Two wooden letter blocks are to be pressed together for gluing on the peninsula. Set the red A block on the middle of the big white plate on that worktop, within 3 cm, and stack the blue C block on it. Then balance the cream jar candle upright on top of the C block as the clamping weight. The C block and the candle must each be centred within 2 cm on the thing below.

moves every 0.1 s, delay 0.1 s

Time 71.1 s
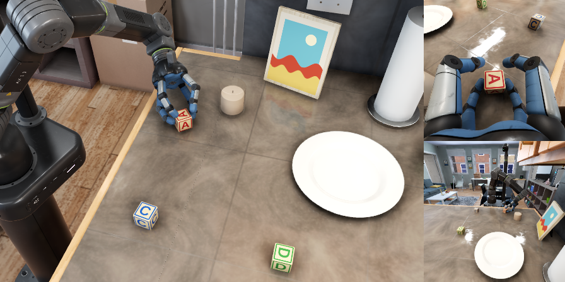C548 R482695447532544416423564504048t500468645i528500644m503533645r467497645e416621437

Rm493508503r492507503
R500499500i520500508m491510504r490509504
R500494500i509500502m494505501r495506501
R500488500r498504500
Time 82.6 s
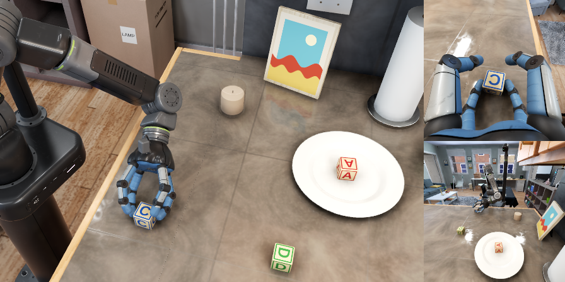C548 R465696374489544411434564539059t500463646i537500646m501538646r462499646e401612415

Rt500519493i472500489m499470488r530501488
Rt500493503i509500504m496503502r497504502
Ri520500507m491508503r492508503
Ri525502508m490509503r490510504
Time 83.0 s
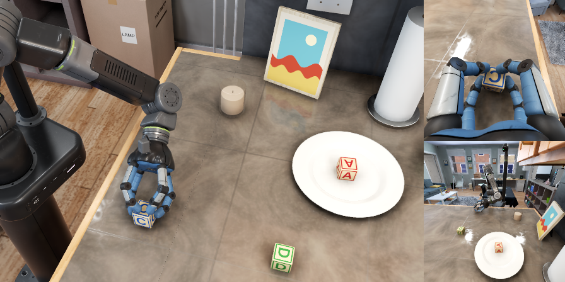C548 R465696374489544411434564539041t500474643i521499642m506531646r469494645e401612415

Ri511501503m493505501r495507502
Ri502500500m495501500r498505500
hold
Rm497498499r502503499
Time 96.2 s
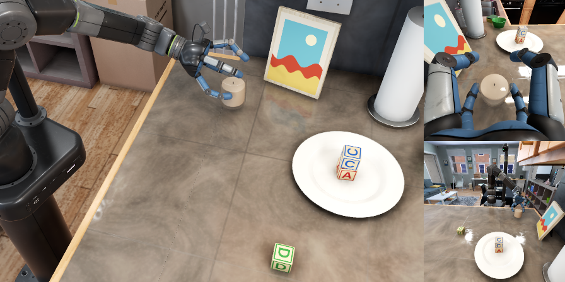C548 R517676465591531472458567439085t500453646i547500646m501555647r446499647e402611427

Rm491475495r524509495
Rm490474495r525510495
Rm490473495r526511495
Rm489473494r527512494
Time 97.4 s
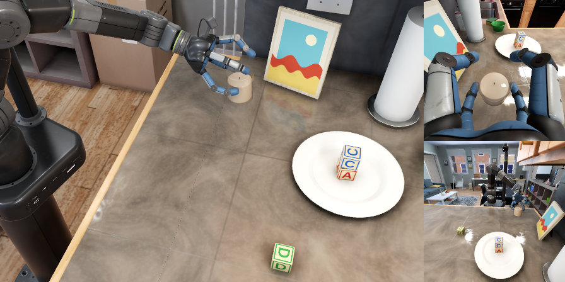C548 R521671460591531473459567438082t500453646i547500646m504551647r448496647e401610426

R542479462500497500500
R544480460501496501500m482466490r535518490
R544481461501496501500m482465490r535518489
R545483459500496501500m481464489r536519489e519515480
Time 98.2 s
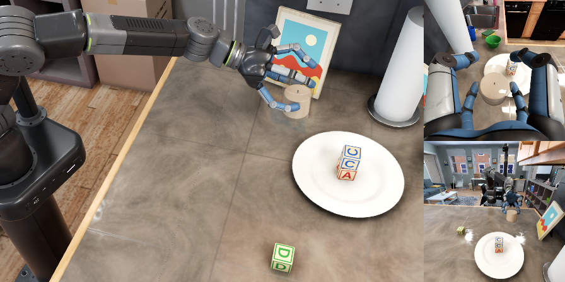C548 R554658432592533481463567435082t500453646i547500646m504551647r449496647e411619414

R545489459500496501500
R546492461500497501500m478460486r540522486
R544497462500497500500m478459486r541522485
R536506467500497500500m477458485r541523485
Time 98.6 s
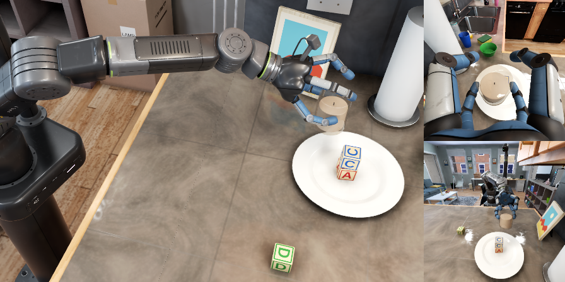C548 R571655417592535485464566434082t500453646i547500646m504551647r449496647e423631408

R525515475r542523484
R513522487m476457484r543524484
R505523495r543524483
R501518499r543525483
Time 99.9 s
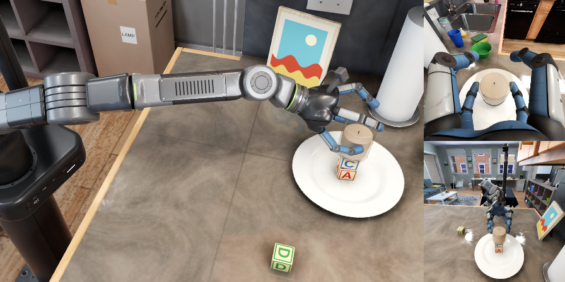C548 R582665408593535488466566433083t500451646i548500646m504551647r449496647e432646406

R501496500t500494500i507500500m470466486r535530486
R501495500t500497500i504500500m470465485
R501495500t500492500i508500500m469471488r530531488
R502495500t500498500i502500500m470468487r532530487
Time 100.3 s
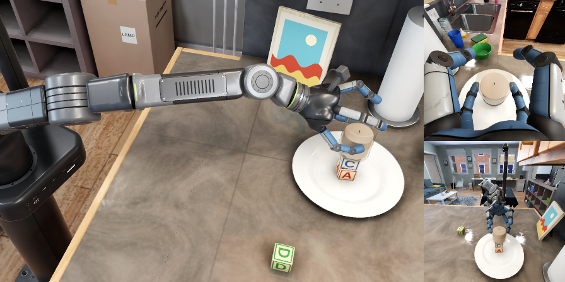C548 R582664407593535488466566433091t500445646i555500646m503553646r448497647e433646407

R502495500t500493500i507500500m469473490r526531490
R501495500t500499500i502500500m472470489r530529489
R501494500t500493500i507500500m473474492r525529492
R501495500t500498500i502500500m476471491r529528491
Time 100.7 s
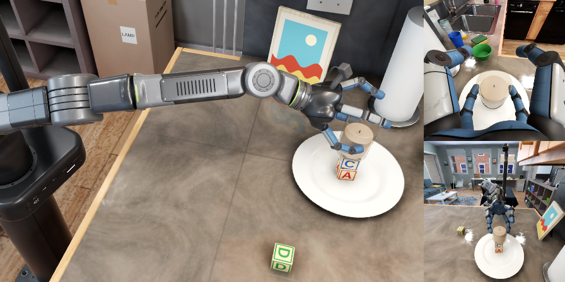C548 R583662407593535488466566433102t500440646i560500647m495558646r443501647e434647407

R501495501t500493500i507500500m476475494r523527493
R501496500t500499500i502500500m477472493r527525492
R501496500t500494500i507500500m479477496r522525494
R501497500t500489500i511500500m481483499r517524497
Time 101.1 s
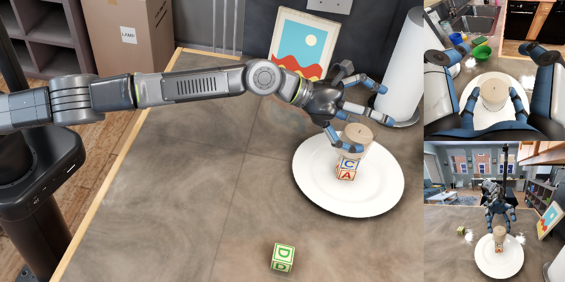C548 R583661407593535488466566433111t500435647i565500647m492563646r437507646e434648408

Rt500488500i514500500m482489501r510523500
Rt500490500m484490502r509519501
R500501499t500493500m486490502r509515501
Rt500496500m489491501r508512500
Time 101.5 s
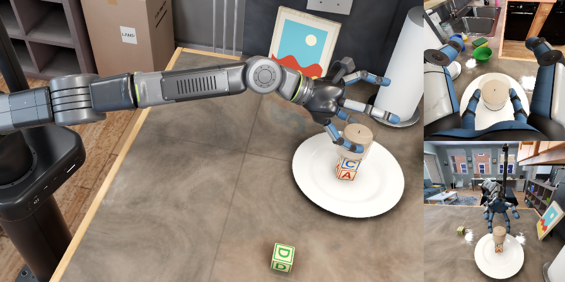C548 R583659408593535488467566433131t500422647i578500647m488569649r431514648e434648408

Rm491492500r506510500
Rt500501500m493494500r505508500
Rt500499500i503500500m495498500r501506500
Rt500499500m496500500r499504500
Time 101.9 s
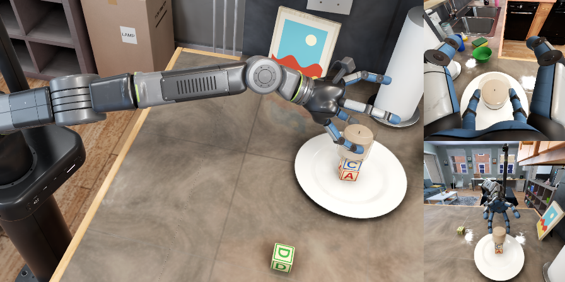C548 R583659407593535488466566433135t500419647i580500647m488571649r429515649e434648408

Rm498502499r497502499
Rm500503499r496500499
Rm501505498r495498498
Rm503506498r495496498
Rm507507498r494490499
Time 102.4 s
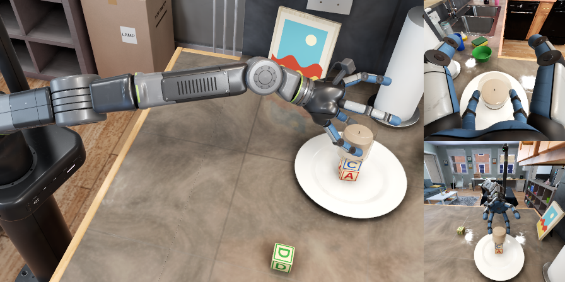C548 R584660407593535488466566433140t500418647i582500647m488574648r424515648e435649408

Rm509506499r495490499
Rm509504499r497491500
Rr498493500
R499495500
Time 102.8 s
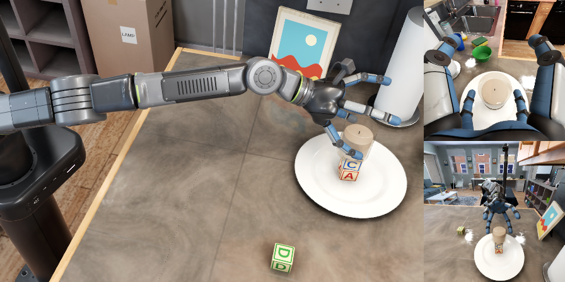C548 R584660407593535488466566433146t500418647i582500647m498581647r419503647e435649408

R497486500
R494473501m501500500
R492463501
R487457502
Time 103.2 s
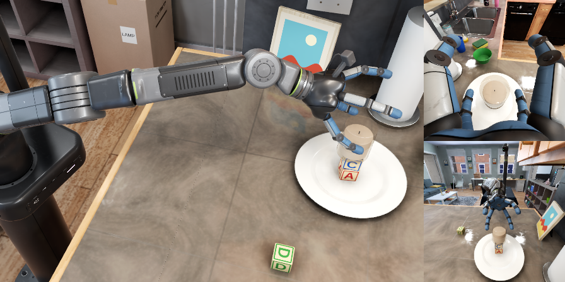C548 R582654408593535488466566433146t500418647i582500647m500581647r418500647e434647409

R482455502
R479460503
R481469502
R486481502
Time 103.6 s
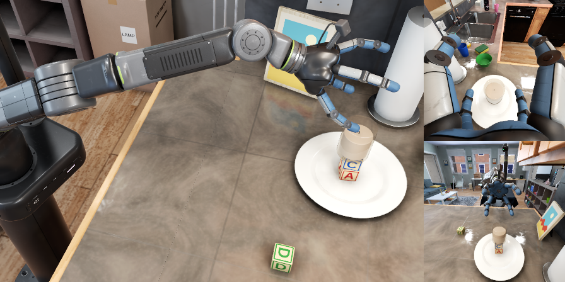C548 R576638408593535488466566433146t500418647i582500647m500581647r418500647e430640408

R493491501
R498498501
hold
hold
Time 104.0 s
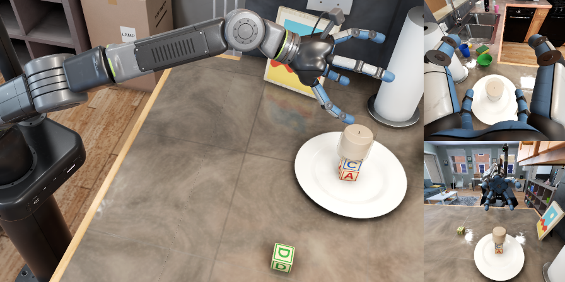C548 R573635409593535488466566433146t500418647i582500647m500581647r418500647e427637407

hold
hold
hold
hold
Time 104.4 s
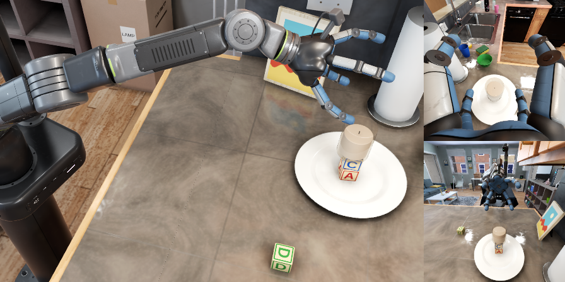C548 R573635409593535488466566433146t500418647i582500647m500581647r418500647e427637407

hold
hold
hold
hold
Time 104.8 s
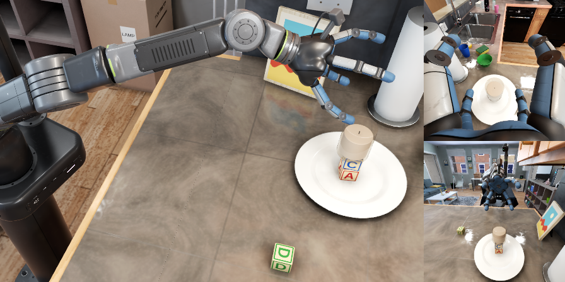C548 R573635409593535488466566433146t500418647i582500647m500581647r418500647e427637407

done
